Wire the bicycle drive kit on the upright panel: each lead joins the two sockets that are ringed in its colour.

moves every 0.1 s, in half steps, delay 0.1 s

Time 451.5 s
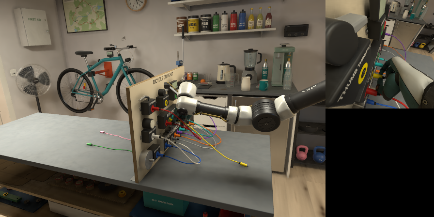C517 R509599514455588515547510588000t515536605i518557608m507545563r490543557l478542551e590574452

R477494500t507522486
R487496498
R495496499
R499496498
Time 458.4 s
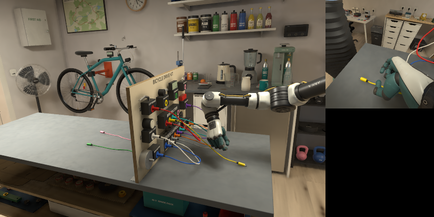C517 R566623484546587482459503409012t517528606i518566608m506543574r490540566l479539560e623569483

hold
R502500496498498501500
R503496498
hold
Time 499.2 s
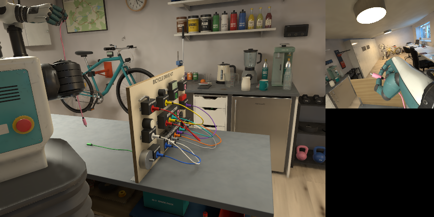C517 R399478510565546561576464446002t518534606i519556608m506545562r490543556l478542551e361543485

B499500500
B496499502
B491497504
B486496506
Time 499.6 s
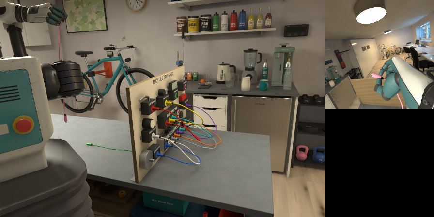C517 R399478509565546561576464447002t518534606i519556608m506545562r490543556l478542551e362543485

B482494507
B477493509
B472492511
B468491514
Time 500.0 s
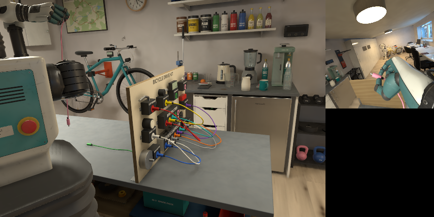C517 R404478505563546562577464448002t518534606i519556608m506545562r490543556l478542551e366542480

B464489515
R500496496 B460487517
B457486518
B453485520
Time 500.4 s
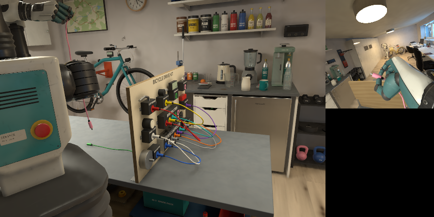C517 R411478497561546565579464451002t518534606i519556608m506545562r490543556l478542551e375542470

B449484521
B446483522
B443482524
B440481525
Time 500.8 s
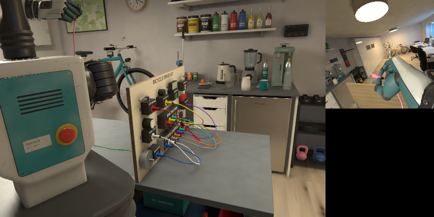C517 R423478486557546568582464456002t518534606i519556608m506545562r490543556l478542551e388542457

B438480526
B436480527
B433479528
B431478529
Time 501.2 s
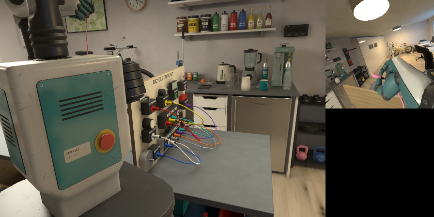C517 R438478473552546572585464462002t518534606i519556608m506545562r490543556l478542551e405542442

B430477529
B429477530
B428477530
B428477530
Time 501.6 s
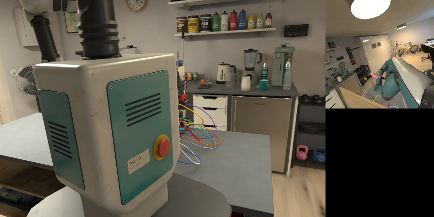C517 R457478459545546576588464470002t518534606i519556608m506545562r490543556l478542551e427542426

B428477530
B427476531
B427476531
B427476531
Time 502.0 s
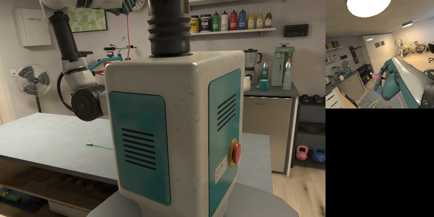C517 R477478447539546580590464477002t518534606i519556608m506545562r490543556l478542551e450543411

B428477530
B430478529
B431478529
B433478528
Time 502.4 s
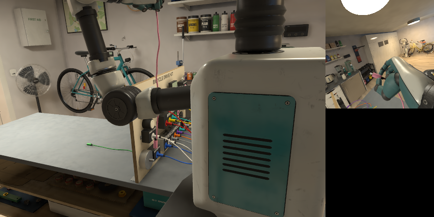C517 R498478437531546583592464485002t518534606i519556608m506545562r490543556l478542551e474542399

B436479527
B437480527
B440481526
B442482524
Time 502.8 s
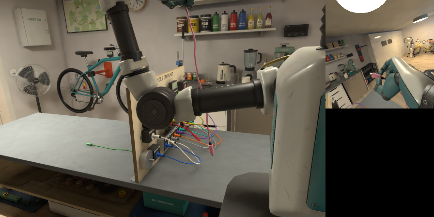C517 R518478430525546585593464493002t518534606i519556608m506545562r490543556l478542551e497543390

B445483523
B448484521
B452485520
B456486518
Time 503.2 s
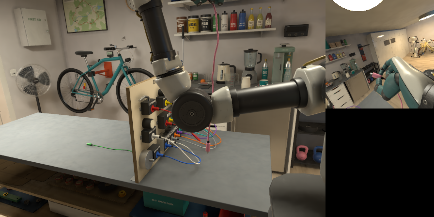C517 R536478424519546587593464499002t518534606i519556608m506545562r490543556l478542551e517542383

B460487517
B463489516
B467490514
B472491512
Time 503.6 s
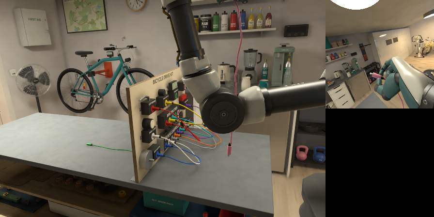C517 R549478421515546587593464503002t518534606i519556608m506545562r490543556l478542551e532542379

B477493509
B481494508
B485496506
B490497505
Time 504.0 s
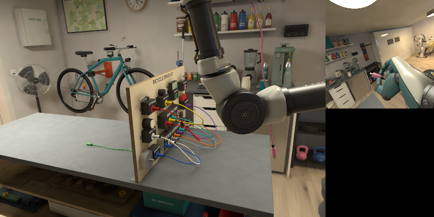C517 R557478420512546588593464506002t518534606i519556608m506545562r490543556l478542551e541542377

B494499502
B498498501
B498496502
B496492505
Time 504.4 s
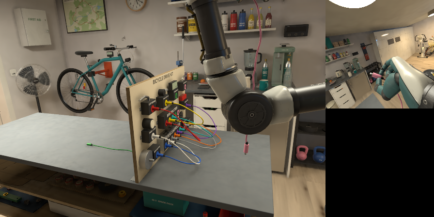C517 R559478419511546588593464507002t518534606i519556608m506545562r490543556l478542551e544542376

B493487507
B491482509
B489477511
B487474513
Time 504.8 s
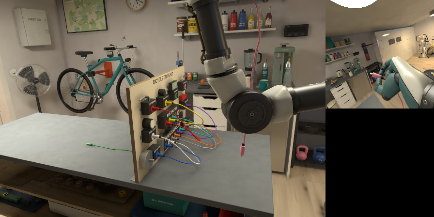C517 R560478422510546588593464509002t518534606i519556608m506545562r490543556l478542551e547542379

B485470515
B483467517
B482463519
B480460521
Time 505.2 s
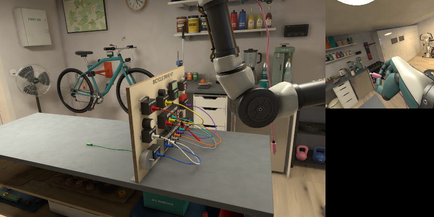C517 R565478430506546588592464512002t518534606i519556608m506545562r490543556l478542551e553542386

B479458522
B478456523
B478454523
B477452524
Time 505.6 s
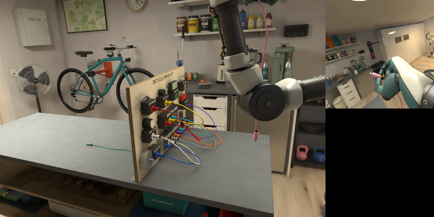C517 R571478441501546589591464518002t518534606i519556608m506545562r490543556l478542551e562542397

B477452524
B477453525
B477453524
B477453524
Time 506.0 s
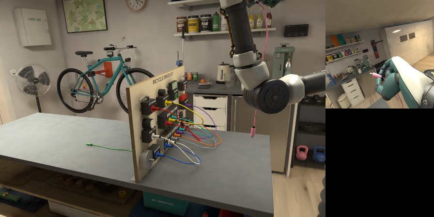C517 R577478455495546588590464524002t518534606i519556608m506545562r490543556l478542551e571542410

B477454523
B478456523
B479458522
B481461520
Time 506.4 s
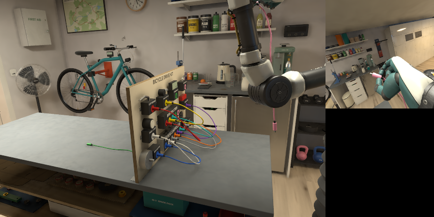C517 R582478468489546588588464530002t518534606i519556608m506545562r490543556l478542551e579542422

B482464518
B484467517
B486470516
B488475513
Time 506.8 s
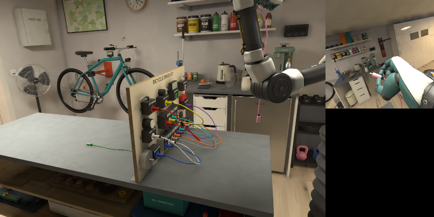C517 R586478478484546587586464535002t518534606i519556608m506545562r490543556l478542551e585542433

B489479511
B491483509
B493487507
B496492504
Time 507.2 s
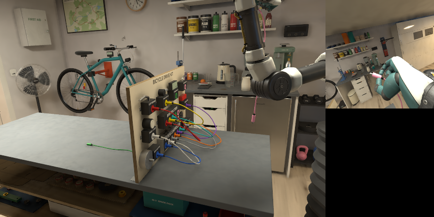C517 R587478485481546587585464538002t518534606i519556608m506545562r490543556l478542551e588542439

hold
hold
hold
hold
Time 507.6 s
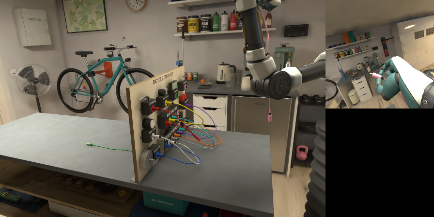C517 R588478486480546586585464539002t518534606i519556608m506545562r490543556l478542551e589542441

hold
hold
R503508510500496500500
R500522516500494500500
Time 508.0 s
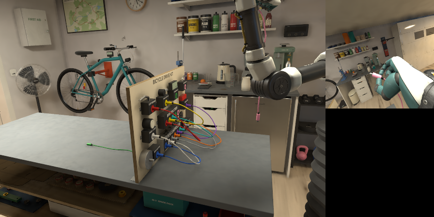C517 R587478486480546586585464539002t518534606i519556608m506545562r490543556l478542551e589542441

R500534523501492502500
R501540529501490502500
R502552538501486502500
R503564547500482500500
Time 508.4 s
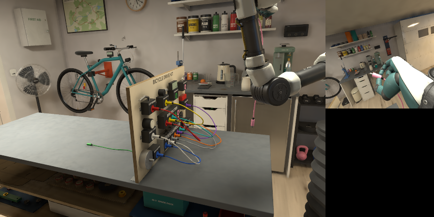C517 R587484491475546585583464543002t518534606i519556608m506545562r490543556l478542551e590549443

R501578556499480503500
R498586559499478503500t500507497i501494497
R498594559501476502500t500508496i501493497
R496596556500474500500t501509495i502492496
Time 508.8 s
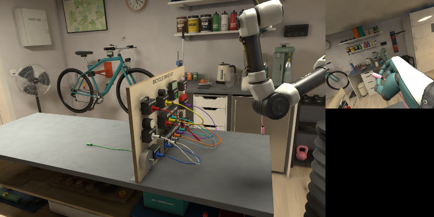C517 R586499502464545581577465554002t518534606i519556608m506545562r490543556l478542551e594565450

R491600547497472499500t501510495i502491495
R483600538496472500500t502511494i502490494
R473602528495472499500
R464600522492472498500
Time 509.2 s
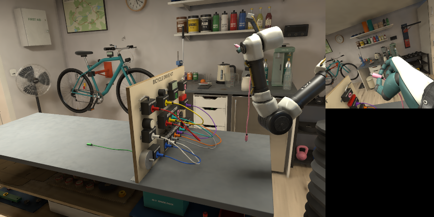C517 R583519512449546573565466568001t518535606i519556608m506545562r490543556l478542551e606584460

R455598515488474496500
R451594515486478497500
R443592518485480495500
R439588523485482495500
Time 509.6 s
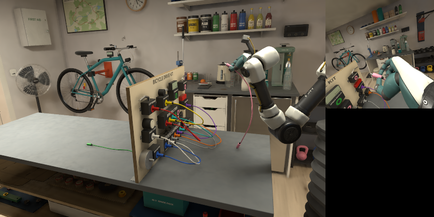C517 R574540516438552559551470580001t518535606i520556608m506545562r490543556l478542551e620596469

R434586526481486492500
R435586527479488492500
R437586531476492491500
R438586533473494490500
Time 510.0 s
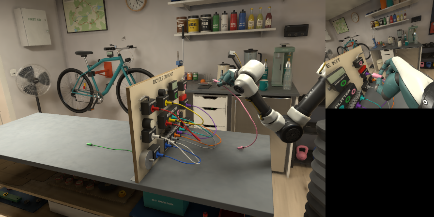C517 R560558521435561546542478588001t518535606i520556608m506545562r490543556l478542551e628599479

R442582535468498489500
R445582537465502488500
R453574535464506487500
R461566533465508484500
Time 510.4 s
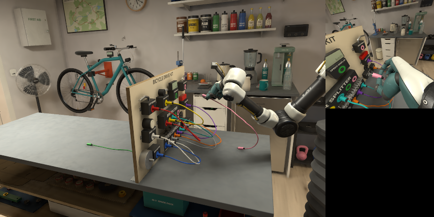C517 R549576528439573531539494592001t518535606i520556608m506545562r490543556l478542551e627597489

R470556527465508484500
R470552525467510485500
R463546524477508488500
R454542525486504492500
